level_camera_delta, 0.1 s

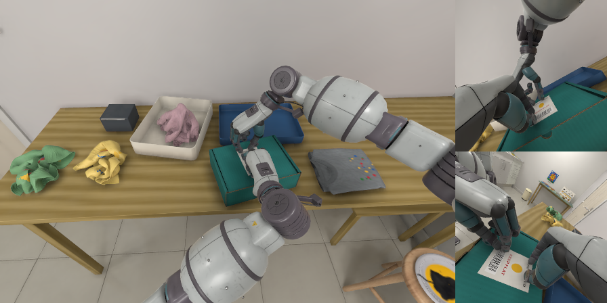R 62 535 544, -1 100 1, -98 0 -20, 5, tips 21 40 153, 24 77 155, 9 54 93. L 76 536 449, -18 81 56, 25 58 -77, 0, tips 22 -52 151, 24 -71 155, 9 -54 93. Base. Head -5 46. Camera 1436, 0 71 70, 100 0 0

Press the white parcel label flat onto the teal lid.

R500512501500500498505t500500500i498508502m500500499 L500505501499500500509t498519504i500500500m499500500 B500500500 E501500
